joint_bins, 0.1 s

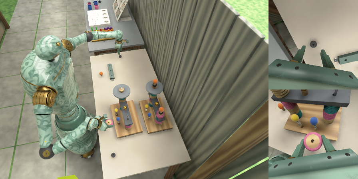R joints 7 52 -17 129 70 -72 18, 429 -225 102, 48 43 -76, 67 -75 1, 55. L joints 49 66 -40 58 104 -100 -2, 453 619 75, 0 0 -100, -31 -95 0, 52. Torso joints 304. Base. Camera 625 -856 1309, -1 62 -79, 100 2 0

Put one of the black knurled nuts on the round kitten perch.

146 127 126 125 142 114 134 97 128 127 128 127 127 128 127 121 129 128 128 128
